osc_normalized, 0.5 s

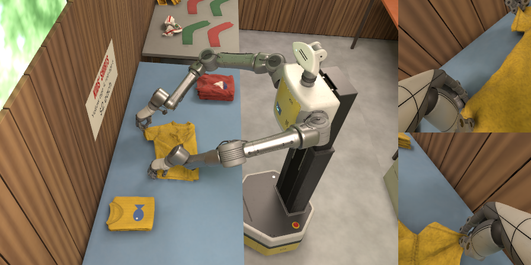R 790 -314 52, 0 0 -100, 99 14 0, 0, tips 20 56 129, 27 62 136, 4 58 135, -12 53 131. L 758 -5 17, 0 0 -100, -94 34 0, 28, tips 15 -30 134, 25 -74 135, 7 -74 135, -12 -73 132. Base. Camera 877 1109 1590, -19 -64 -74, -97 23 4

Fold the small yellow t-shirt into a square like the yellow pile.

[0.000, 0.000, 0.000, 0.000, 0.000, 0.000, 1.00, 0.000, 0.000, 0.000, 0.000, 0.000, 0.000, 0.000, 0.000, 0.000, 0.000, 0.000, 0.000, -0.035, 0.011, -0.002, 0.000, 0.000, 0.000, 0.73, -0.001, -0.025, -0.002, 0.000, 0.047, 0.000, 0.000, 0.044, 0.000, 0.000, 0.048, 0.000, 0.000, 0.000, 0.000]
